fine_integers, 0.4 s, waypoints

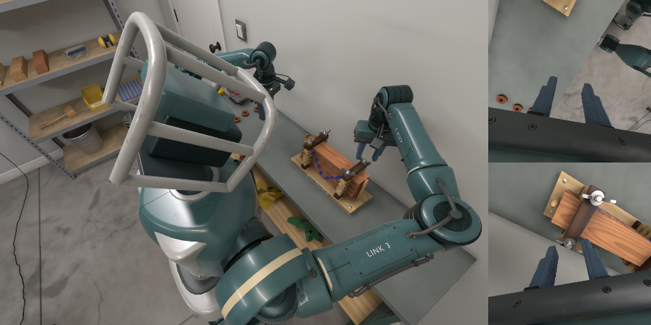R 529 -73 184, 0 0 -100, -67 74 0, 36. L 380 251 231, 0 0 -100, -96 -29 0, 37. Base. Camera 6 -294 750, 27 59 -76, 84 -53 -11
52857,-7347,18429,11232,-29331,-31,3584,38048,25094,23078,-25167,18733,-25,3715,0,0,0

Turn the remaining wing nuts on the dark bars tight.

52857,-7347,16229,11193,-29344,-13,3284,38046,25103,23161,-25183,18713,-23,3715,-33,33,1
